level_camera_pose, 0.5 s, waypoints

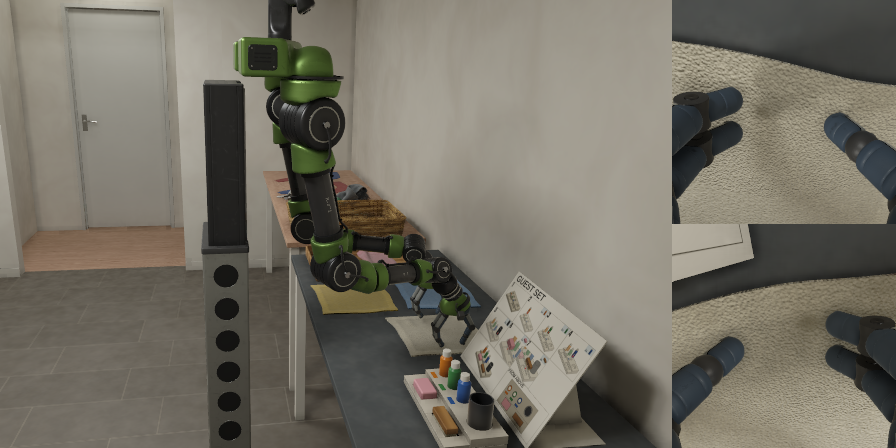R 368 801 1558, -1 100 0, -99 -1 -11, 50, tips 0 -34 145, 12 33 146, -12 33 147. L 330 797 1753, 0 100 1, 96 0 29, 50, tips 0 34 145, 12 -33 146, -12 -33 146. Base. Camera 1632, 1 28 96, 100 -3 0
R592700640499600500401499489050t500500500i500500500m500500500 L582699688500600501596500529050t500500500i500500500m500500500 B500500500

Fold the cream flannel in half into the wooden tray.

R592704640500600500401500489050 L582703688500600501596500529050i500499500
